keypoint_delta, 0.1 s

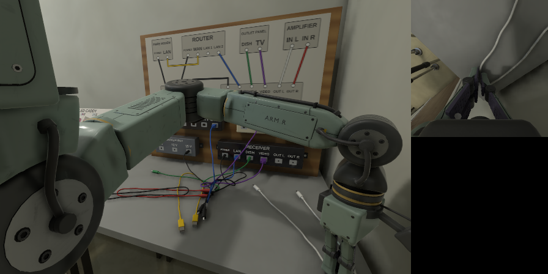R 238 321 266, -1 100 1, 88 0 48, 4. Base. Camera 1130, 0 25 97, 100 2 0

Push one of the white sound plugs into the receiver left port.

R500500499498500498505500502
